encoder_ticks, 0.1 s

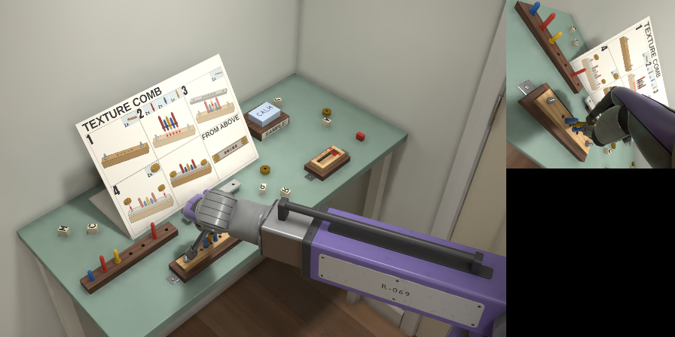R joints -11 87 61 -35 -60 23, 680 24 83, -6 -38 -92, 99 -16 0, 0, tips 15 41 122, 16 60 122, 6 33 75, -8 29 67, -17 31 60. Torso joints 664. Base. Camera 115 638 1030, 43 -59 -68, -81 -59 0
1921,3035,61,1646,1365,2315,0,15,41,122,16,60,122,6,33,75,-8,29,67,-17,31,60,664,0,0,2048

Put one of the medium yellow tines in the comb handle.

1922,3029,61,1644,1369,2318,0,16,49,120,16,56,121,7,32,74,-8,30,67,-16,31,61,664,0,0,2048
